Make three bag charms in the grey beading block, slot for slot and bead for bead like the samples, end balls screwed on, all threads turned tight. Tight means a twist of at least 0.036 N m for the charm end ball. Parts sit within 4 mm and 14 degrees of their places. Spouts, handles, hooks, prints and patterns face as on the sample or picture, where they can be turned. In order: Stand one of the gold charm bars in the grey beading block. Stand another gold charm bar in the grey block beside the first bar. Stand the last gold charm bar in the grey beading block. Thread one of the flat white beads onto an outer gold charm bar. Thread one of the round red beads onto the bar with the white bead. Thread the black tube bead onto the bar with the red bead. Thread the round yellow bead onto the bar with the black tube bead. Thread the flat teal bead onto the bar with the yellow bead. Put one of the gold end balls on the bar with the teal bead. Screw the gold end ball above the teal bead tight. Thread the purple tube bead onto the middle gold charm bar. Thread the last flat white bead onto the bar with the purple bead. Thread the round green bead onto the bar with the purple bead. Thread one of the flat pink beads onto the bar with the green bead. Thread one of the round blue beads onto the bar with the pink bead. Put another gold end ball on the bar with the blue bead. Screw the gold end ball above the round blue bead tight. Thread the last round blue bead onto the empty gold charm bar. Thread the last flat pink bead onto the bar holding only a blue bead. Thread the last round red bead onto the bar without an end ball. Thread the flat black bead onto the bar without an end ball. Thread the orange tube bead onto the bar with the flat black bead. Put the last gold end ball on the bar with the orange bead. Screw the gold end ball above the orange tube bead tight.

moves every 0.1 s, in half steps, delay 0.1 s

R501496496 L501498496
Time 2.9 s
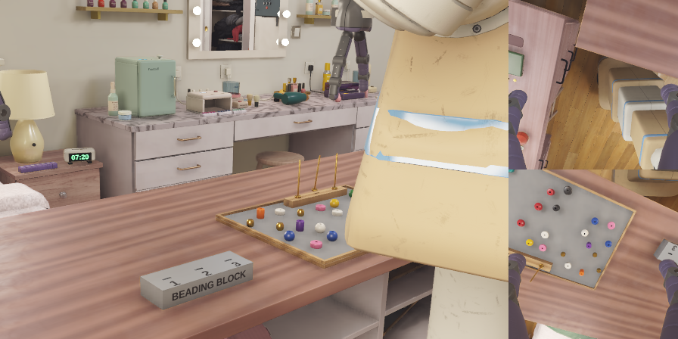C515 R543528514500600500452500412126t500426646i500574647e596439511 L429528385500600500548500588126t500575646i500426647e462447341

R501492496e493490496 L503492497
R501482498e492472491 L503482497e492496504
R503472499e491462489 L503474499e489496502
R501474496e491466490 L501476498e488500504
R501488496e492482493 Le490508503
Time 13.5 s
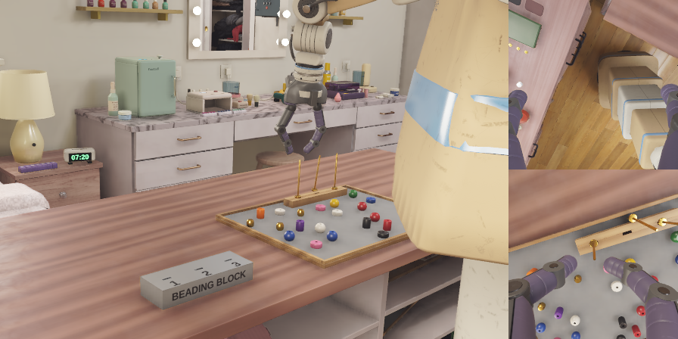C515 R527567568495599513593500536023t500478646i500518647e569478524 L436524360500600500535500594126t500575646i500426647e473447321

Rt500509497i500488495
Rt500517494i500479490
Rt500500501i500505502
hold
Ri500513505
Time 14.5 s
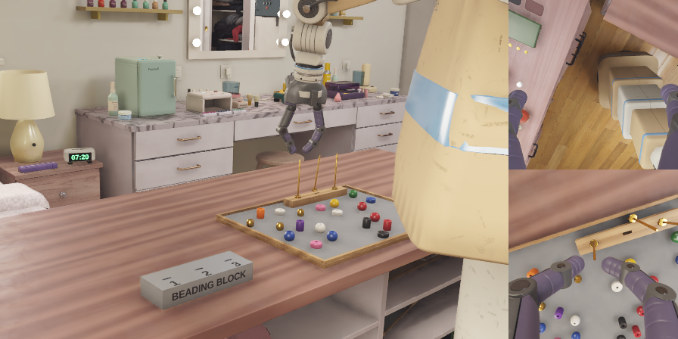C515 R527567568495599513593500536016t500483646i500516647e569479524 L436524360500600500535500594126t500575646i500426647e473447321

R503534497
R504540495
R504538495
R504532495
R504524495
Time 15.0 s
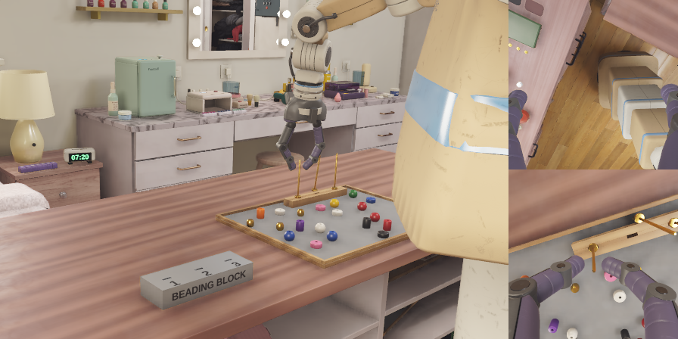C515 R528578568496599513593499536016t500483646i500516647e566485523 L436524360500600500535500594126t500575646i500426647e473447321

R503514497
R501506496
R501502496
hold
hold
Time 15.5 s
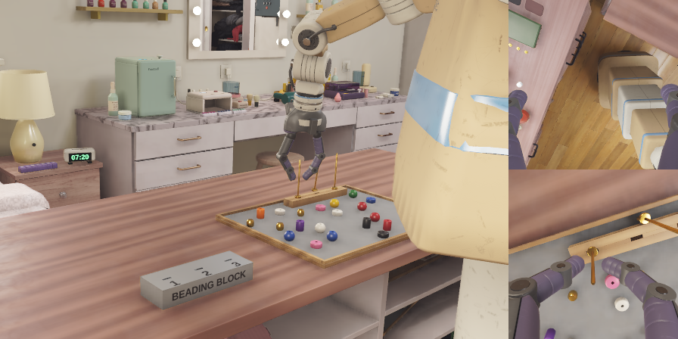C515 R528582568495599513593500536016t500483646i500516647e566487523 L436524360500600500535500594126t500575646i500426647e473447321

hold
Rt500505500i500494500
hold
R504496495t500505500
Rt500505500i500494500
Rt500505500i500494500
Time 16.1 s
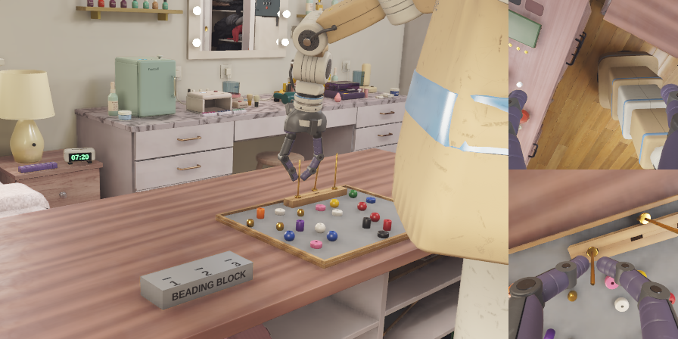C515 R528582567495599513593500536004t500489646i500510647e566486523 L436524360500600500535500594126t500575646i500426647e473447321

Rt500505500i500494500
R501490496t500501500i500497499
R501482496t500504498i500493496
R502474494t500507496i500489494
R501468492
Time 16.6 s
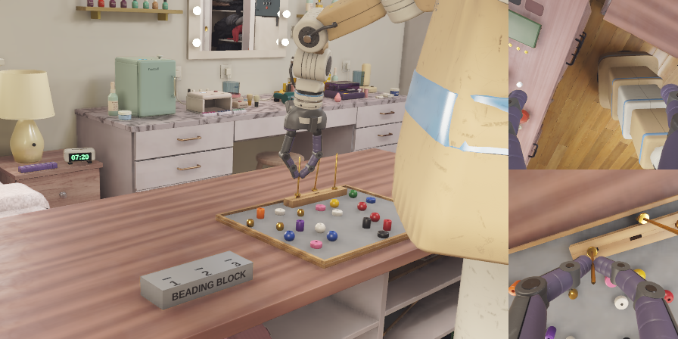C515 R528579567495599513593500536000t500491646i500507647e567485523 L436524360500600500535500594126t500575646i500426647e473447321

R494468481t500508497
R488474464t500507497
R476478442
R466482424
R461484409
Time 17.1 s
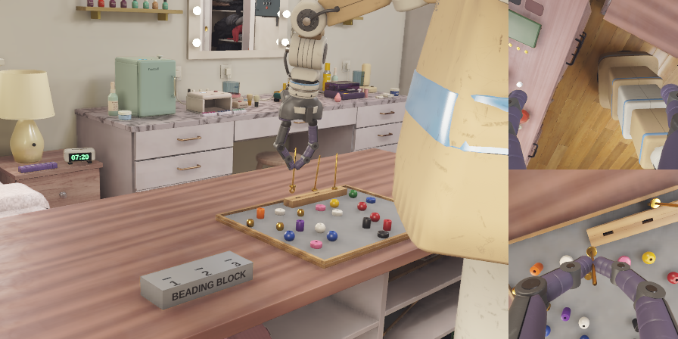C515 R524574559495599513593500536000t500492646i500507647e570481524 L436524360500600500535500594126t500575646i500426647e473447321

R455486401
R452486398
R452488398
R454490398
R453490396e439490476
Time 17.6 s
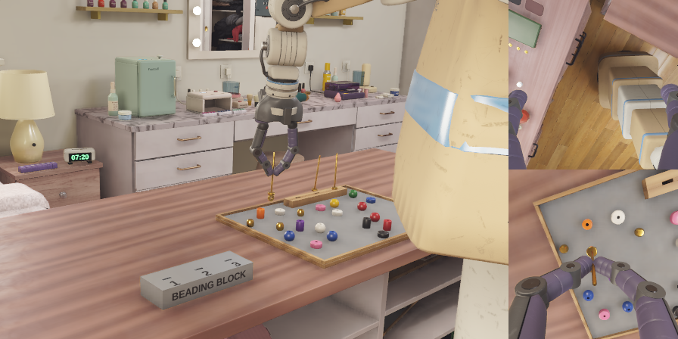C515 R511571533495599514593500536000t500492646i500507647e565480523 L436524360500600500535500594126t500575646i500426647e473447321

R452490398e436490472
R453490400
R453490396
R454492398e426490452
R454492398e426486446
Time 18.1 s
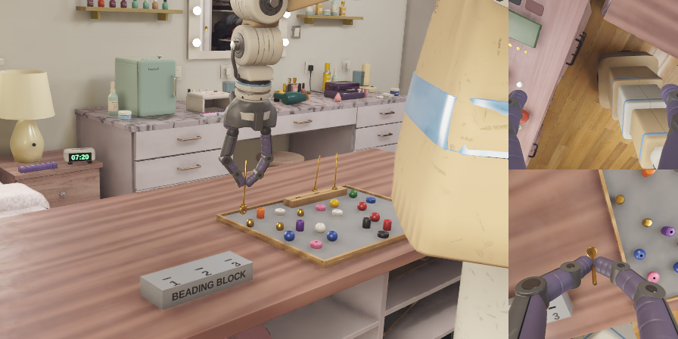C515 R498569506495599513593500536000t500492646i500507647e548478515 L436524360500600500535500594126t500575646i500426647e473447321

R452492398e427488437 L503498497
R453494396e427488427
R453494400e432490422
R453496402e439498421
R456500403e444500414
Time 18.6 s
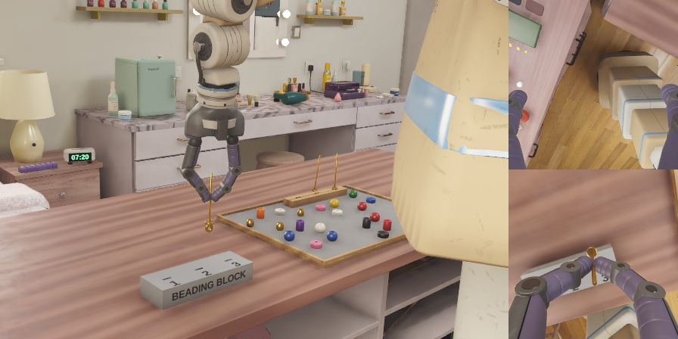C515 R483568477495599513593500536000t500492646i500507647e526475493 L436524360500600500535500594126t500575646i500426647e473447321

R460502411e453500417
R465502421499498502500
R472506437
R480510450
R488512468
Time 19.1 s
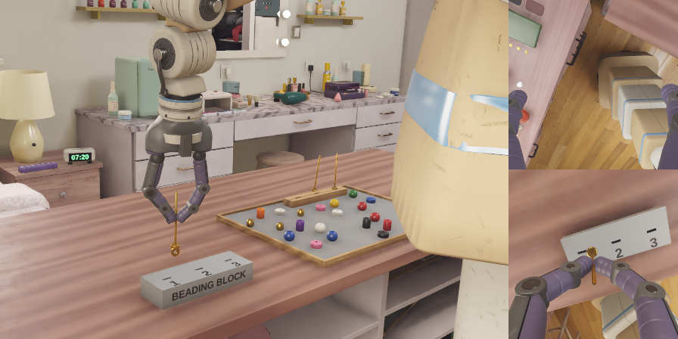C515 R474571457495599513593500537000t500492646i500507647e517476474 L436524360500600500535500594126t500575646i500426647e473446321

R493510483
R500506494
R503502499
hold
hold
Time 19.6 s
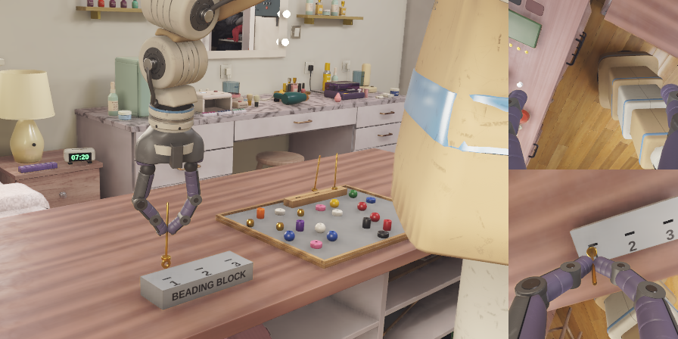C515 R472573454495599513593500537000t500492646i500507647e516478471 L436524360500600500535500594126t500575646i500426647e473446321

hold
hold
R505498504
R506498506
R506498506
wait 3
R503502499503502499500
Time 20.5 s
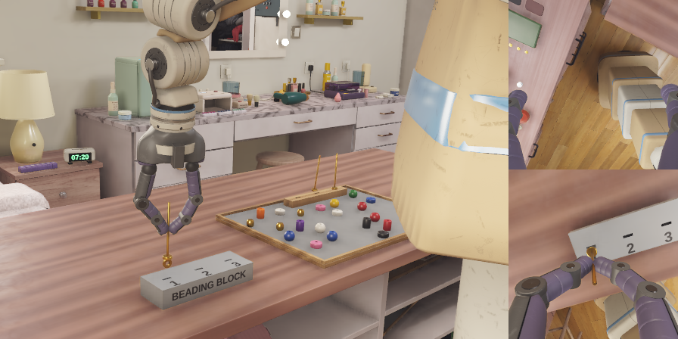C515 R473573455495599513593500537000t500492646i500507647e516478472 L436524360500600500535500594126t500575646i500426647e473446321

R501508496503502497500
R501512496
R503514497501500498500
R504512501
R504508501
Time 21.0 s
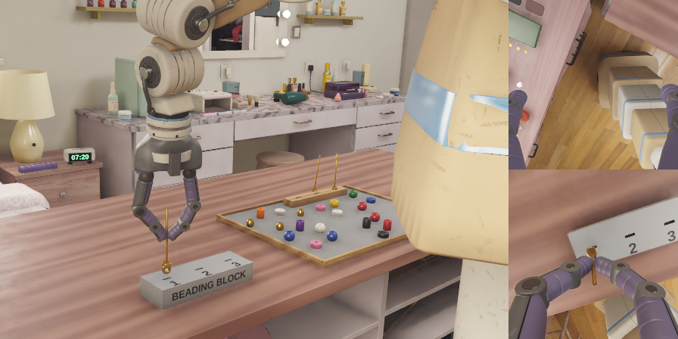C515 R472576455497599514593497536000t500492646i500507647e515481468 L436524360500600500535500594126t500575646i500426647e473446321

R504506501
R504504501
R504502501
hold
hold
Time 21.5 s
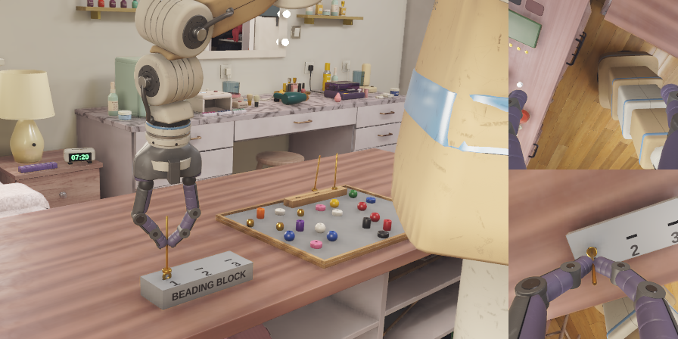C515 R472578455497599515593497536000t500492646i500507647e515482468 L436524360500600500535500594126t500575646i500426647e473446321

hold
R504498499
R504502499
R504506499
R504508501
R504506501
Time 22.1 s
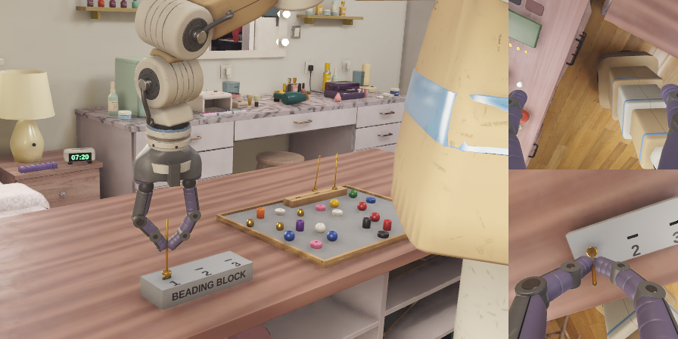C515 R472579455497599515593497536000t500492646i500507647e515483468 L436524360500600500535500594126t500575646i500426647e473446321

R504504501
hold
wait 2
Rt500504498i500495498
Rt500501500i500499500
Rt500498500i500502500
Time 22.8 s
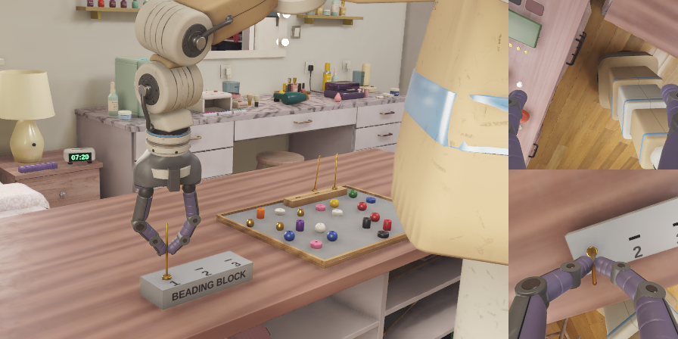C515 R472580455497599515593498536000t500492646i500507647e515484468 L436524360500600500535500594126t500575646i500426647e473446321

Rt500496500i500504500
Rt500491499i500509499
Rt500492500
Rt500495500i500506500
Ri500502500
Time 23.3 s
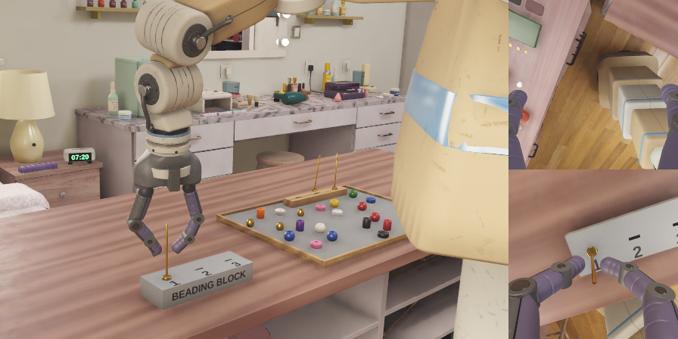C515 R472580455497599515593498536016t500483646i500516646e515484468 L436524360500600500535500594126t500575646i500426647e473446321

R504496506
R502492511
R503488527
R507484545
R517480566
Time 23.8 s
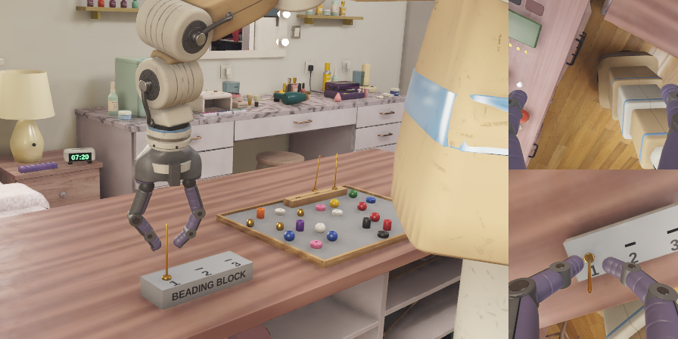C515 R472578460497599515593498536017t500482646i500517646e516482472 L436524360500600500535500594126t500575646i500426647e473446321

R528478580502504501500
R538478590502506501500
R544480595502508501500
R548480596503508499500
R553482596504510499500
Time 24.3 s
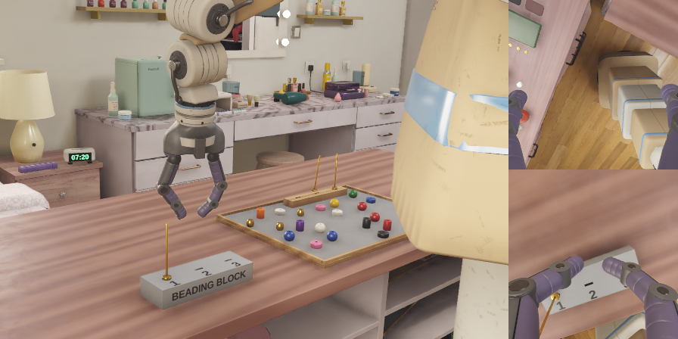C515 R481573484497599516595498531017t500482646i500517646e525477492 L436524360500600500535500594126t500575646i500426647e473446321

R553482594504510501500
R553484594504508501500
R554484592504508499500e552482551
R557484591504510499500
R557484591504510501500
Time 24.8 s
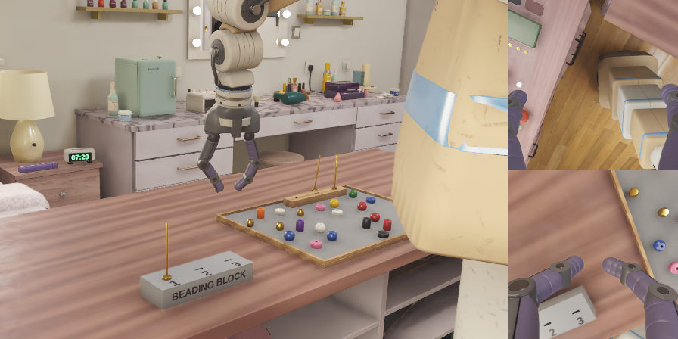C515 R494570507498598519597498524017t500482646i500517646e537473506 L436524360500600500535500594126t500575646i500426647e473447321

R555484588502508501500
R557486589503508499500e559506538
R558486591504510499500e558508534
R558486591506510502500
R557486591506508502500
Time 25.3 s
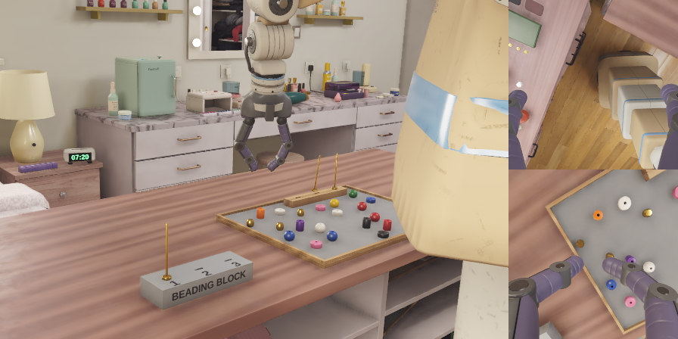C515 R509567531499598522599498515017t500482646i500517646e555472518 L436524360500600500535500594126t500575646i500426647e473447321

R556486586504508501500
R557488589504508501500e549514518
R559488589504510501500
R557490589504510501500
R556492586506508502500
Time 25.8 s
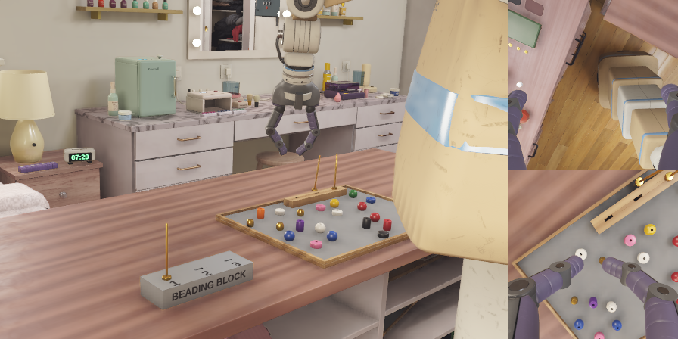C515 R525564558499597525600499506017t500482646i500517646e572475524 L436524360500600500535500594126t500575646i500426647e473447321

R555494584506506502500e521516506
R552496579504506499500
R544500567504506499500
R536504553
R526506539
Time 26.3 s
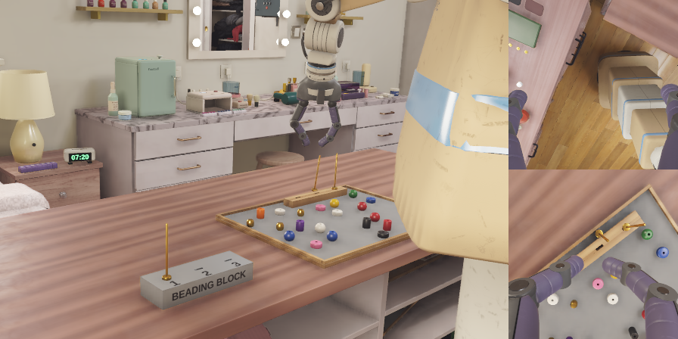C515 R537565579500596527600500501017t500482646i500517646e575478525 L436524360500600500535500594126t500575646i500426647e473447321

R520508526
R512510513
R506506502
hold
hold
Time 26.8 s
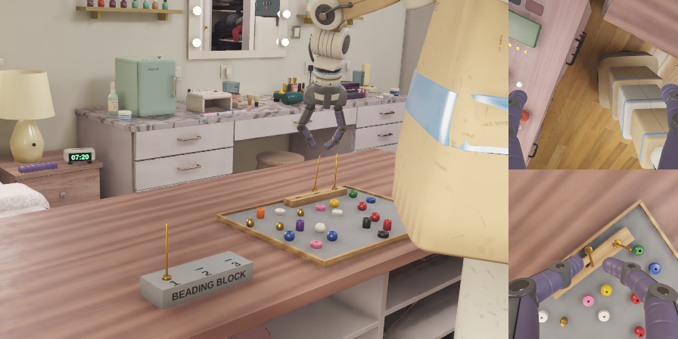C515 R540568583500596528600500501017t500482646i500517646e573480525 L436524360500600500535500594126t500575646i500426647e473447321

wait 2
R502496494
R501496492
R501494492
hold
R502496494
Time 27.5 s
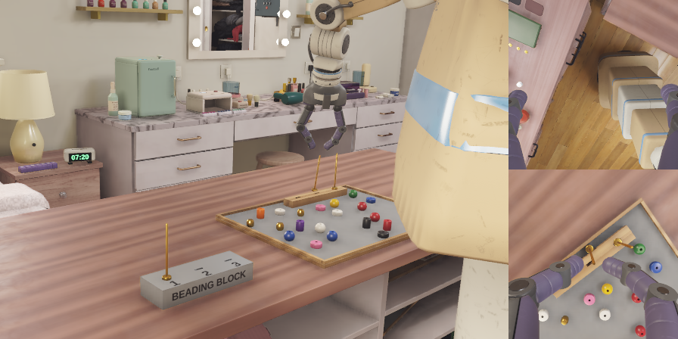C515 R540567582500596528600500501017t500482646i500517646e574480525 L436524360500600500535500594126t500575646i500426647e473447321

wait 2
R501502496
R501510496
R501522496
R501532496
R501538496
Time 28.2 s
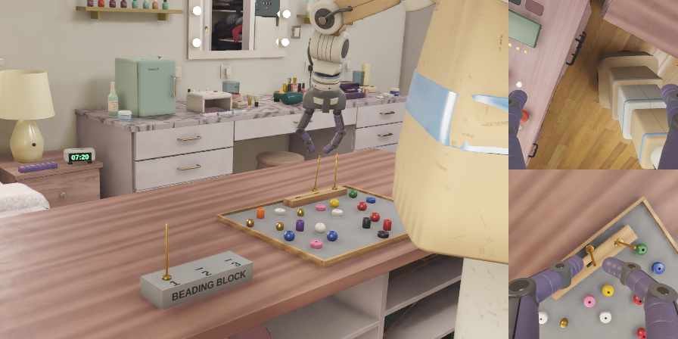C515 R540572582500596528600499501017t500482646i500517646e572483525 L436524360500600500535500594126t500575646i500426647e473447321

R502538494499500502500
R503532497
R501524496
R501514496
R502506494
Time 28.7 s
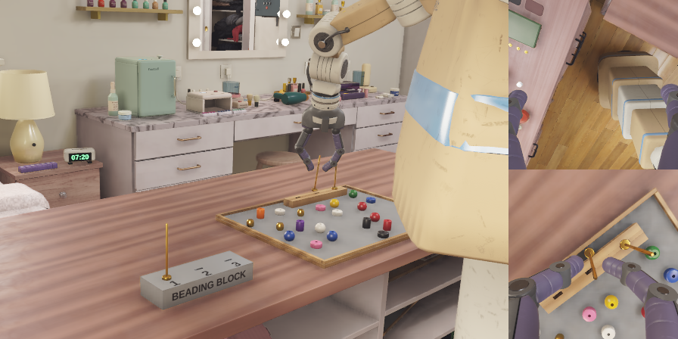C515 R539581582500596527600500501017t500482646i500517646e570488524 L436524360500600500535500594126t500575646i500426647e473447321

R501500496
hold
hold
hold
Rt500505500i500496500
hold
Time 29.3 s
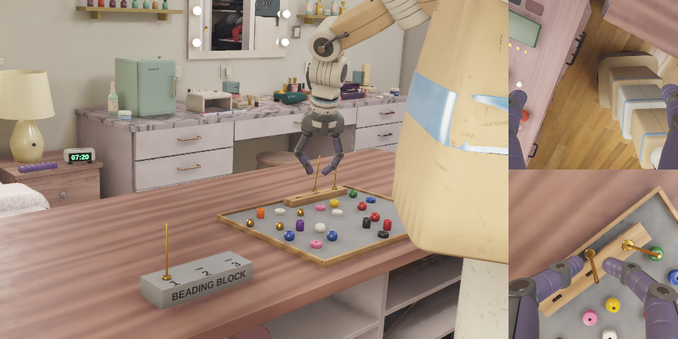C515 R539582582499596527600500501016t500483646i500516646e570488524 L436524360500600500535500594126t500575646i500426647e473447321

Rt500505500i500496500
Rt500505500i500495500
Rt500505500i500495500
Rt500505500i500495500
Rt500505500i500495500
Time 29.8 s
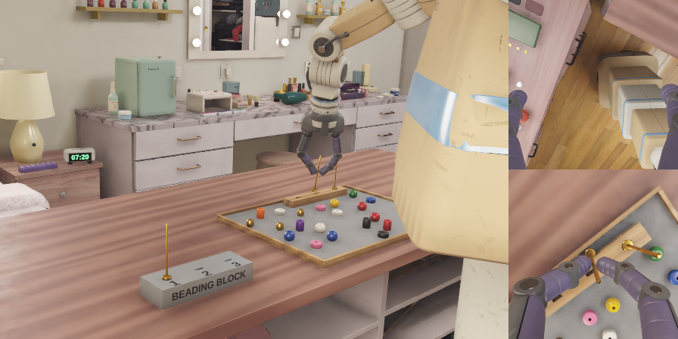C515 R539582582499596527600500501001t500491646i500510647e570488524 L436524360500600500535500594126t500575646i500426647e473447321

Rt500501499i500498499
Rt500503498i500494497
Rt500506497i500490495
R502492494
R502484494
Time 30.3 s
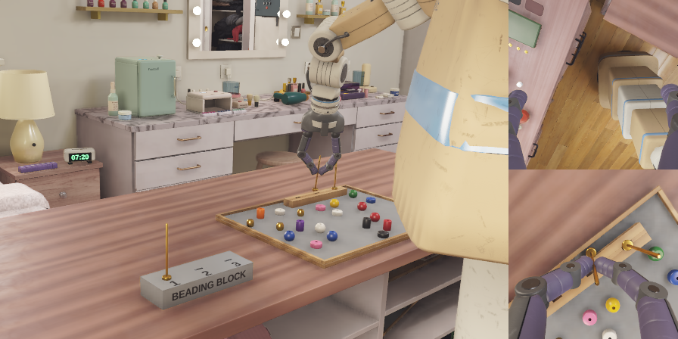C515 R539582582499596527600500501000t500492646i500508646e570488524 L436524360500600500535500594126t500575646i500426647e473447321

R502474494
R500468494
R497468484
R488474468
R480480448
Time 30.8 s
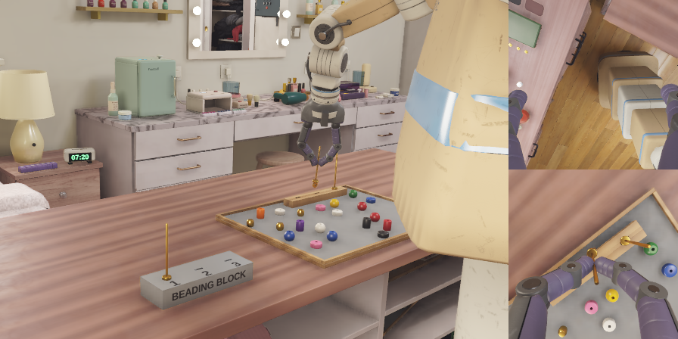C515 R538576579499596528600500501000t500493646i500508646e573484525 L436524360500600500535500594126t500575646i500426647e473447321

R470484430
R462484416499500497500
R457486406497500497500
R454488403
R454488398497500497500
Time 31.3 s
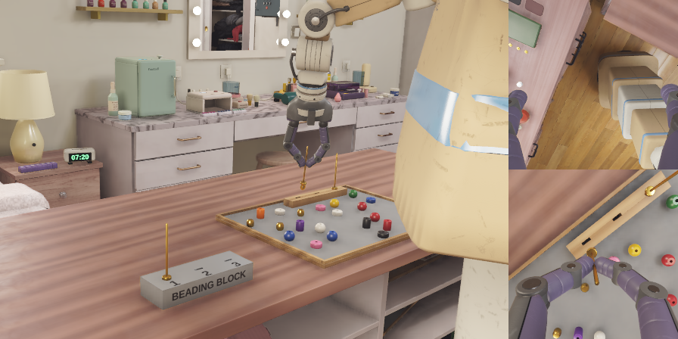C515 R529573560500596527600499501000t500493646i500508646e574481525 L436524360500600500535500594126t500575646i500426647e473447321

R457490401497500497500
R455492401496500499500
R455492401496500499500
R455492401495500496500e432492476
R453492400e424484468
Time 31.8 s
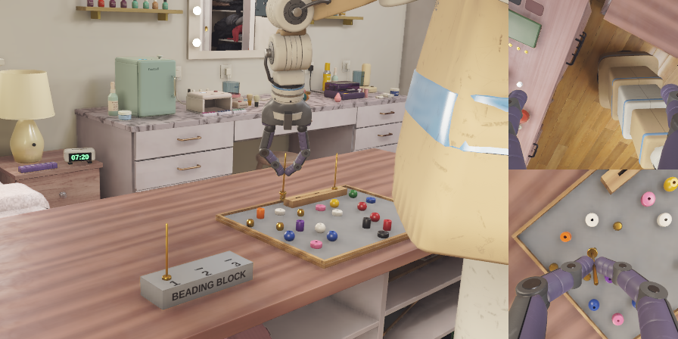C515 R515571532502597525600497502000t500493646i500508646e560479521 L436524360500600500535500594126t500575646i500426647e473447321

R453492400497500497500e421476461
R455492401e421482454
R457492401496500499500e425484449
R457494401496500499500e427488444
R454494403497500497500e427494437
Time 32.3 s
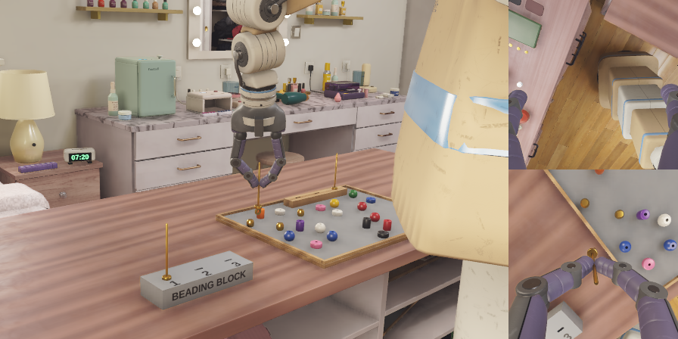C515 R503570506504597522600495502000t500493646i500508646e541474509 L436524360500600500535500594126t500575646i500426647e473447321

R454496403497500497500e427492427
R455498401496500499500e434496425
R454498403496500499500e438498418
R456500405e445500416
R461502414498500499500
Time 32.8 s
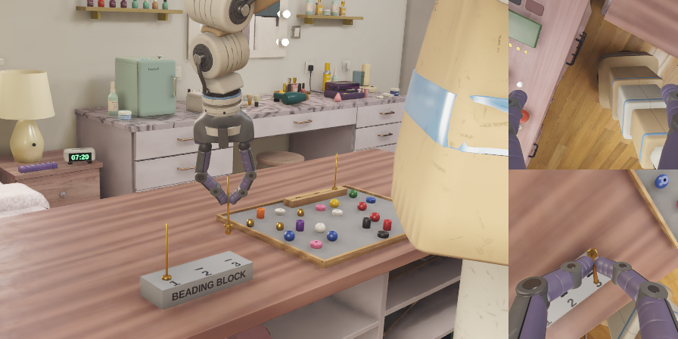C515 R490570480507598520600493502000t500493646i500508646e524473489 L436524360500600500535500594126t500575646i500426647e473447321

R468504425
R474506437
R481510453
R486512467
R493510483
